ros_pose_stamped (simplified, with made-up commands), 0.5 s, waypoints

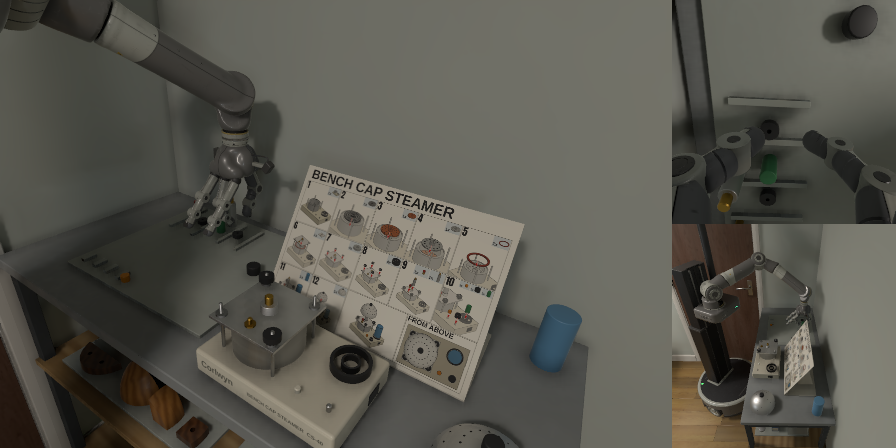R 597 362 896, -1 -1 -100, -90 -45 1, 36, tips 0 -31 176, 30 125 157, 0 28 178, -30 125 157. Base. Camera 282 -511 1342, 51 73 -45, 84 -54 7
pose: {position: {x: 0.5973, y: 0.3621, z: 0.8957}, orientation: {x: 0.850, y: -0.527, z: -0.001, w: 0.004}}
gripper: {position: 0.0356}
thumb: {thumb_x: 0.0000, thumb_y: -0.0305, thumb_z: 0.1756}
index: {index_x: 0.0303, index_y: 0.1247, index_z: 0.1571}
middle: {middle_x: 0.0000, middle_y: 0.0284, middle_z: 0.1782}
ring: {ring_x: -0.0303, ring_y: 0.1246, ring_z: 0.1568}
base: {forward: 0.0000, left: 0.0000, turn_left: 0.000}

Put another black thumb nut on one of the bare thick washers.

pose: {position: {x: 0.6048, y: 0.3904, z: 0.8745}, orientation: {x: 0.839, y: -0.544, z: -0.001, w: -0.002}}
gripper: {position: 0.0354}
thumb: {thumb_x: 0.0000, thumb_y: -0.0315, thumb_z: 0.1756}
index: {index_x: 0.0303, index_y: 0.1247, index_z: 0.1572}
middle: {middle_x: 0.0000, middle_y: 0.0275, middle_z: 0.1777}
ring: {ring_x: -0.0303, ring_y: 0.1247, ring_z: 0.1567}
